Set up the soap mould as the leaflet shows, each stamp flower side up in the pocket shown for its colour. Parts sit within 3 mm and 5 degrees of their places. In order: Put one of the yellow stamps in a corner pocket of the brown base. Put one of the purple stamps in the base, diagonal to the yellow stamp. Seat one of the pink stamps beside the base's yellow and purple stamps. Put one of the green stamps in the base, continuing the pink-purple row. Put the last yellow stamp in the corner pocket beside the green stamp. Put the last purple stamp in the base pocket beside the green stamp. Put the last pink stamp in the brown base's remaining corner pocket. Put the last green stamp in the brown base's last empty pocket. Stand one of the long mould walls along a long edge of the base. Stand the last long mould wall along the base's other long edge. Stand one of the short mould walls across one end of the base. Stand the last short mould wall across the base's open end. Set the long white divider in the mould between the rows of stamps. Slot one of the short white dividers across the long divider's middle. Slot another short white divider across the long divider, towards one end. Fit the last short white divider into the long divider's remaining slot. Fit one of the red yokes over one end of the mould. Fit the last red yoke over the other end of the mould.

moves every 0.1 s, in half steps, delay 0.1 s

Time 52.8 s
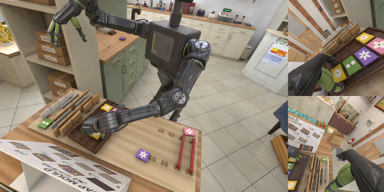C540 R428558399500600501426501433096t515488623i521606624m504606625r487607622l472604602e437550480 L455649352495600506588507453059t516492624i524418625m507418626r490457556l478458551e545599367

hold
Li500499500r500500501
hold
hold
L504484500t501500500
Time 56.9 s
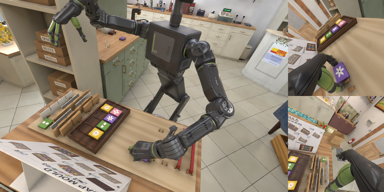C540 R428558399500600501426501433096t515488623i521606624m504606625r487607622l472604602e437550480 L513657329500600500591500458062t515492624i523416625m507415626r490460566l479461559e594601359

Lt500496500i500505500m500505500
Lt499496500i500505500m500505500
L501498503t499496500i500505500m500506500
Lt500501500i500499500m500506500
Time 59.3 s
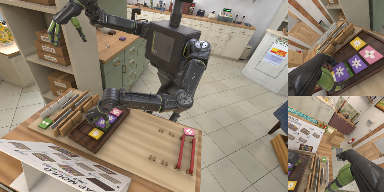C540 R428559399500600501426501433096t515488623i521606624m504606625r487607622l472604602e437550480 L455642363511599487589485456052t515488624i523421625m507421625r490458556l478458551e542595367

L447498537492502494500
L468498523495500497500
L483500512496500500500
hold
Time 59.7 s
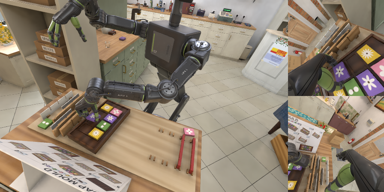C540 R428559399500600501426501433096t515488623i521606624m504606625r487607622l472604602e437550480 L445642370515597481588478457052t515488624i523421625m507421625r490458556l478458551e532593373

hold
hold
hold
hold
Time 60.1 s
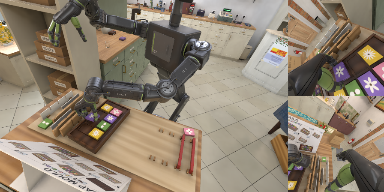C540 R428559399500600501426501433096t515488623i521606624m504606625r487607622l472604602e437550480 L444642370514597480588478457052t515488624i523421625m507421625r490458556l478458551e532593373

hold
L504498502
L506498501
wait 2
L502498501
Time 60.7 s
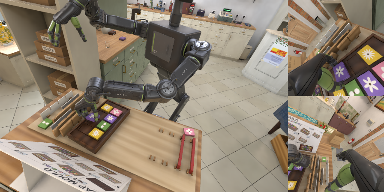C540 R428559399500600501426501433096t515488623i521606624m504606625r487607622l472604602e437550480 L445642370514597480588478457052t515488624i523421625m507421625r490458556l478458551e533593373

hold
L502504501502500501500
L505514498
L505522498502500501500
L503518497502500501500
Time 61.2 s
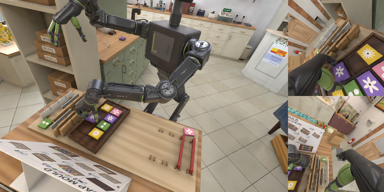C540 R428559399500600501426501433096t515488623i521606624m504606625r487607622l472604602e437550480 L445646369514597482588479456052t515488624i523421625m507421625r490458556l478458551e533595373

L501510503
L499504506503500499500
L499502506505500498500
L502500501506498496500
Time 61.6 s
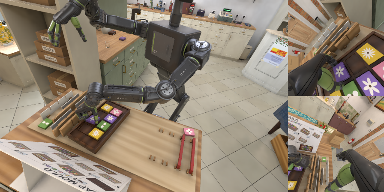C540 R428558399500600501426501433096t515488623i521606624m504606625r487607622l472604602e437550480 L444648370515598484587480456052t515488624i523421625m507421626r490458556l478458551e532595375

L503500499506498496500t500494500i500503500m500503500
Lt500501500i500501500m500501500
Lt500502500i500498500m500498500
Lt500504500i500496500m500496500
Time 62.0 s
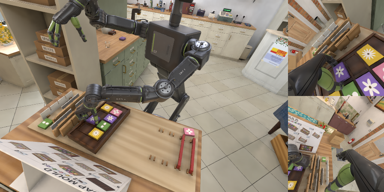C540 R428559399500600501426501433096t515488623i521606624m504606625r487607622l472604602e437550480 L444648370516598487587480456055t515490625i523421625m507421626r490458556l478458551e531594376

Li500496500
Lt500501500i500497500m500496500r500500501l500500501
Li500498500r500500503
Lt500499500r500501503l501503503
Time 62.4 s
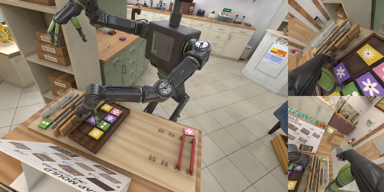C540 R428558399500600501426501433096t515488623i521606624m504606625r487607622l472604602e437550480 L444648370516598487587479456061t515492625i524417625m507417626r490458557l478458552e531594376

Ll501503503
Lr500500502
Lm500498500r500500502l500500501
Ll500499501
Lm499497499r500501501
L504490502r500501501l500499501
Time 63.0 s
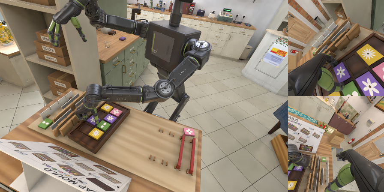C540 R428558399500600501426501433096t515488623i521606624m504606625r487607622l472604602e437550480 L444648370516598487587479456060t515491625i524416625m507416625r490459561l478461555e531594376

L504478502
L503454499504500506500m500500501r500500501l500500501e507484485
L504426500511500514500r500500502l500500502e520480472
L507412499514500517500m501502500
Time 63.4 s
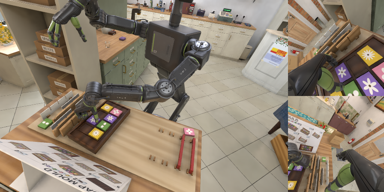C540 R428559399501600501426501433096t515488623i521606624m504606625r487607622l472604602e437550480 L444641370513598489588483456062t515491625i524416625m506414625r490460562l478460556e533592372

L508418497515500520500r500500502
L505440498512500517500m500501500r500500502l501500501
L504470500507500508500r500500502
L501490503505500504500
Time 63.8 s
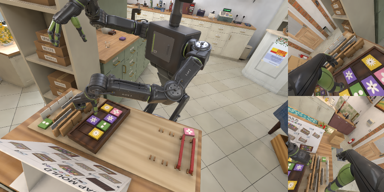C540 R428558399500600501426501433096t515488623i521606624m504606625r487607622l472604602e437550480 L445627370501600498589498455061t515491625i524416625m506416625r490460565l479460558e538591368

Ll500501501
L502498501500500500500
hold
L504498502
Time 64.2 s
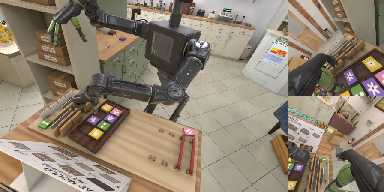C540 R428559399500600501426501433096t515488623i521606624m504606625r487607622l472604602e437550480 L445626370500600499589500455061t515491625i524416625m506416626r490460566l479461559e538591368

B500500503
B500501514
B499502528
B499503542
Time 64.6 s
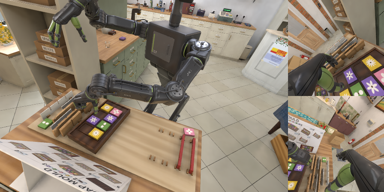C540 R430559396501600501428501431096t515488623i521606624m504606625r487607622l472604602e437550475 L448627367500600499590499457061t515491625i524416625m506416626r490460566l479461559e543591367

B498504554
B498505564
B498506570
B498506573
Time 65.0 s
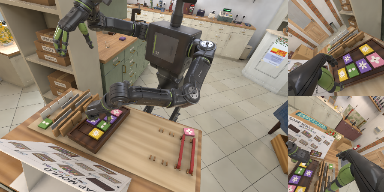C540 R447559375500600501441501419096t515488623i521606624m504606625r487607622l472604602e441550453 L470627350500600499596500473061t515491625i524416625m506416626r490460566l479461559e565591366

B497506573
B498505570
B498504563
B498504554
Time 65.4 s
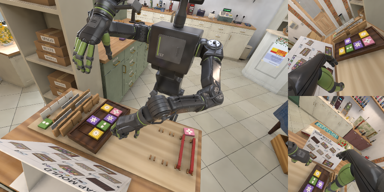C540 R474558354500600501459501409096t515488623i521606624m504606625r487607622l472604602e451550430 L501626334500600500600500494061t515491625i524416625m506416626r490460566l479461559e590591370

B499503542
B499502528
B500501513
hold
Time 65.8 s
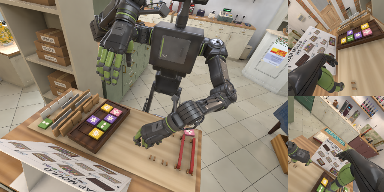C540 R490558345500600501470501405096t515488623i521606624m504606625r487607622l472604602e457550420 L519627329500600500600500505061t515491625i524416625m506416626r490460566l479461559e601591374

hold
hold
hold
hold
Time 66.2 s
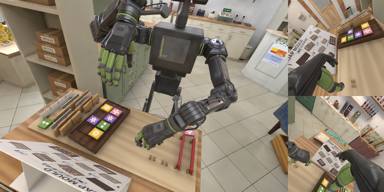C540 R489559345500600501470501405096t515488623i521606624m504606625r487607622l472604602e456550420 L518627329500600500600500505061t515491625i524416625m506416626r490460566l479461559e600591374

hold
hold
Ri501500500m501500500r500484501l500495502
Ri502500500r500456492l502471507
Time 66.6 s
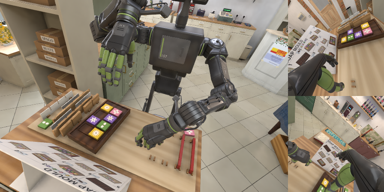C540 R489558346500600501470501405096t515488623i521606624m504606625r487606622l472604602e456550420 L518627329500600499600500505061t515491625i524416625m506416626r490460566l479461559e600591374

Ri502500500m502500500r502438465l506442491
Rr503453448l507442463
Rr502479458l505467455
hold
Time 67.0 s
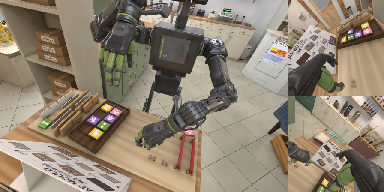C540 R489559346500600501470501405096t515488623i523606624m506606625r490540580l479540582e456550420 L518627329500600500600500505061t515491625i524416625m506416626r490460566l479461559e600591374

Rl500500490
Rr500500498l501500498
Rr500500498l501500498
R505500503499500497500r500500498
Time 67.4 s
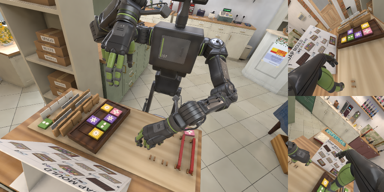C540 R489558346500600501470501405096t515488623i523606624m506606625r490540569l479538563e456550420 L518627329500600500600500505061t515491625i524416625m506416626r490460566l479461559e600591374

R511502501499498493500r500500498l500500498
R515504500500498487500l500500498e497504501
R522504501499498482500e497502501
R528506502498498479500r500501499e494504504
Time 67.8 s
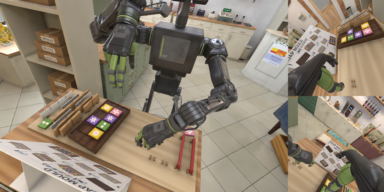C540 R493560345509600501471503404096t515488623i523606624m506606625r490540567l479539561e456551421 L518627329500600500600500505061t515491625i524416625m506416626r490460566l479461559e600591374

R534508502499498473500e491510505
R539506502500498467500e491510505
R545504503500500462500e491510505
R549502507502500457500e488514508
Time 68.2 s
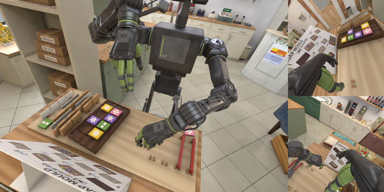C540 R502561345531595501473510404096t515488623i523606624m506606625r490540566l479539560e453552422 L518627329500600500600500505061t515491625i524416625m506416626r490460566l479461559e600591374

R552498511505500452500e489512506
R556492513507502446500e488514508
R557484515510504441500e483516512
R555476519514506436500e483518512
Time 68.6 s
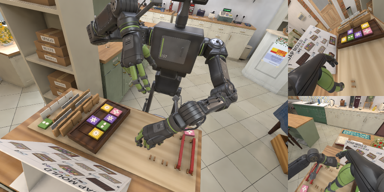C540 R515559348565575505479525405096t515488623i523606624m506606625r490540566l479539560e450555424 L518627329500600500600500505061t515491625i524416625m506416626r490460566l479461559e600591374

R553468520518508431500e483520512
R547460522523510427500e483522512
R539448520529510423500e482520516
R529442518534510421500e485520513
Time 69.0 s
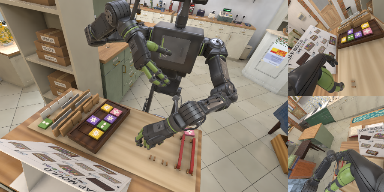C540 R526549352595530508492549413096t515488623i523606624m506606625r490540566l479539560e446559428 L518627329500600500600500505061t515491625i524416625m506416626r490460566l479461559e600591374

R517436515539512419500e484520515
R508436510547510418500e484520517
R497432505549508417500e487520514
R487438499553506419500e491522509
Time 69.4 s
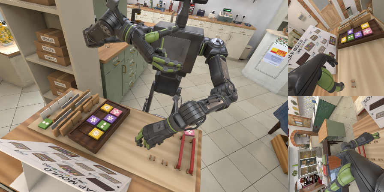C540 R528533353595469500523572434096t515488623i523606624m506606625r490540566l479539560e442562431 L518626328500600499600500505061t515491625i524416625m506416626r490460566l479461559e600590374

R477448492557504419500e492526507 Le494504499
R471448487559502419500e493520506
R460464477563500421500e492520507
R452476469566500423500e495520506
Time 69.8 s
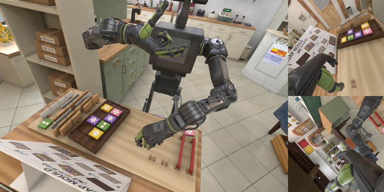C540 R520521349562427472565568467096t515488623i523606624m506606625r490540566l479539560e440566434 L518627329500600499600500505061t515491625i524416625m506416626r490460566l479461559e600591374

R448494460569498422500e495520506
R443508456572498421500e497524505
R442528454575500422500e497524505
R446544455576498425500e497520507
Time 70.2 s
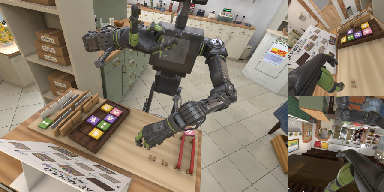C540 R506523337519430431595530496096t515488623i523606624m506606625r490540566l479539560e439570436 L518626329500600499600500505061t515491625i524416625m506416626r490460566l479461559e600590374

R449566457578498426500e497522507
R456578462578498426500e493514510
R467590472579498429500
R476606480584498427500
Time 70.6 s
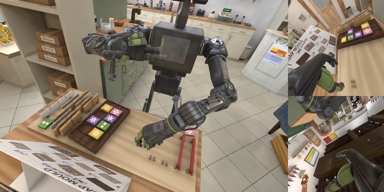C540 R495542327494479402597478499096t515488623i523606624m506606625r490540566l479539560e437574438 L518627329501600500600499505061t515491625i524416625m506416626r490460566l479461559e600592374

R487612490587498426500
R500628500594500429500e497506505
R513626510596506436500e504502495
R517606515584514451500e511504485
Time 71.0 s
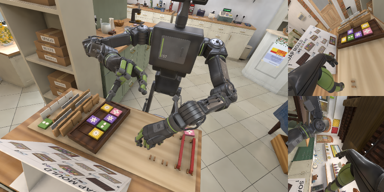C540 R494571327500548412575442468096t515488623i523606624m506606625r490540566l479539560e437577439 L518627329500600500600500505061t515491625i524416625m506416626r490460566l479461559e600591374

R517584516571520465500e515500478
R510568516563526474500
R503552517555532481500
R499542517548536482500
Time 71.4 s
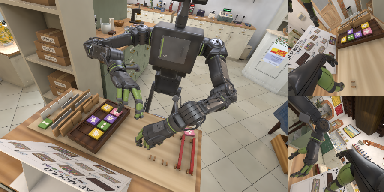C540 R496589331501583445553453430096t515488623i523606624m506606625r490540566l479539560e440578435 L518627329500600499600500505061t515491625i524416625m506416626r490460566l479461559e600591374

R495538520542538484500
R493532521539538487500
R491526520534538489500
R493522521529538489500e519502478
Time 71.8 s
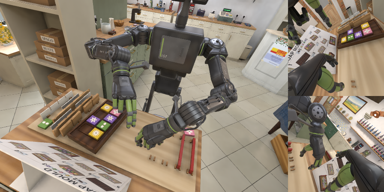C540 R494597336499596472525473407096t515488623i523606624m506606625r490540566l479539560e443577431 L518627329500600499600500505061t515491625i524416625m506416626r490460566l479461559e600591374

R490518522526538492500e518504480
R491514520523538493500e517502482
R491510520520536496500e517500482
R492506518515532496500
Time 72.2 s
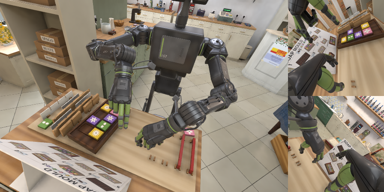C540 R492601341499599489497489401096t515488623i523606624m506606625r490540566l479539560e446577428 L518626329500600499600500505061t515491625i524416625m506416626r490460566l479461559e600591374

R492504518512528497500
R492502516510526498500
R496502514509522500500
R497500512507518499500
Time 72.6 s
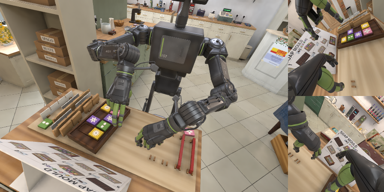C540 R490602344500600497477497403096t515488623i523606624m506606625r490540566l479539560e448577426 L518627329500600499600500505061t515491625i524416625m506416626r490460566l479461559e600591374

R498498510505514498500
R497498507503510499500
hold
R500498504502502501500
